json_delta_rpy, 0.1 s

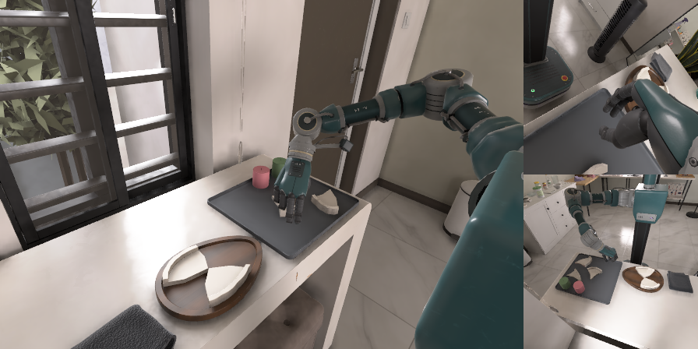R 441 -154 68, 1 -4 -100, -43 90 -4, 22, tips 15 28 125, 24 65 126, 7 65 126, -10 41 66, -21 39 60. Base. Camera 109 356 514, 58 -65 -49, -72 -69 6

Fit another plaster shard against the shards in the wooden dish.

{"arm": {"position": {"x": 3.1, "y": -23.8, "z": 0.1}, "rotation": {"roll": -0.4, "pitch": 0.1, "yaw": -7.0}, "grip": 0.22}}
